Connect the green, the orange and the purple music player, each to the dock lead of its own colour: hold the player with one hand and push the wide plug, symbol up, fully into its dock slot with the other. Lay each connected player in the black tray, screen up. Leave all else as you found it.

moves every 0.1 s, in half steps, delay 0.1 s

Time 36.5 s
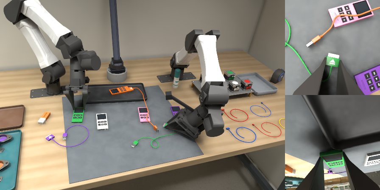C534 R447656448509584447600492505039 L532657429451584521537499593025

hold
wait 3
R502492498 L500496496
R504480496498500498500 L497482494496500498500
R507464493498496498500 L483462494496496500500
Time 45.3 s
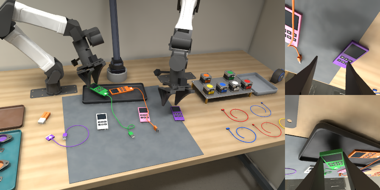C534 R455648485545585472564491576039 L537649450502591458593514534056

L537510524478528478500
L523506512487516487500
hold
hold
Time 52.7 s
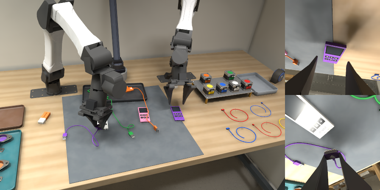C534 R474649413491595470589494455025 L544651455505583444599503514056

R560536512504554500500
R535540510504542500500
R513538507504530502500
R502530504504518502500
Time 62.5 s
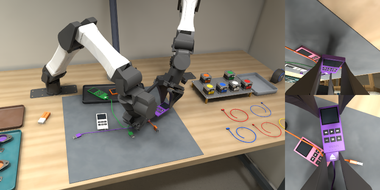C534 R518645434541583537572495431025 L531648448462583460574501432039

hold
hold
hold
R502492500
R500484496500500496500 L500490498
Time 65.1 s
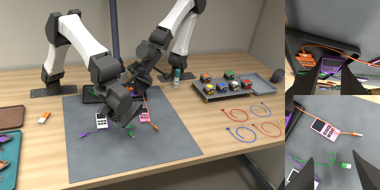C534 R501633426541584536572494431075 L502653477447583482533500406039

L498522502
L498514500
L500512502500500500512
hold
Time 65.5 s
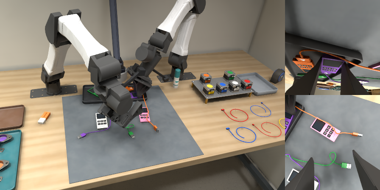C534 R501633426541584536572494431075 L501655477446582481533500406039

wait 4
L503502508
L501492506502502500500
L501476506
L498460504
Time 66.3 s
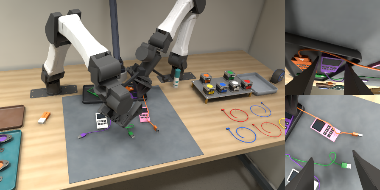C534 R501633426541584536572494431075 L502655476447582481533499406051

L506438495
L519424488496502504524
L532410480
L542402477496500502500
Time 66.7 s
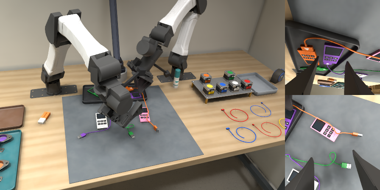C534 R501633426541584536572494431075 L503647476446582481532500405061

L536412482498498500500
L529432489
L518460496
hold
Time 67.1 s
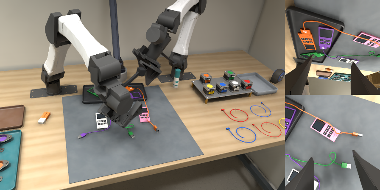C534 R501633426541584536572494431075 L509633473446582480533498406075

hold
hold
hold
hold
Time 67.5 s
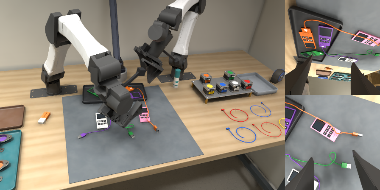C534 R501633426541584536572494431075 L510631473446582480533499406075

hold
hold
hold
hold
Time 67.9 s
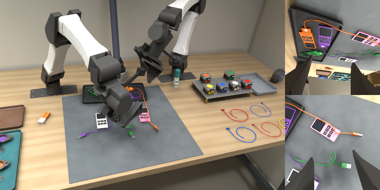C534 R501633426541584536572494431075 L510631473446582480533499406075

hold
hold
hold
hold
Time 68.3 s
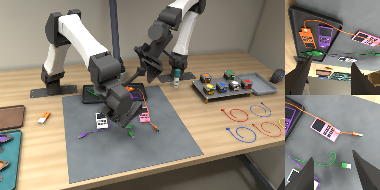C534 R501633426541584536572494431075 L510631473446582480533499406075

done
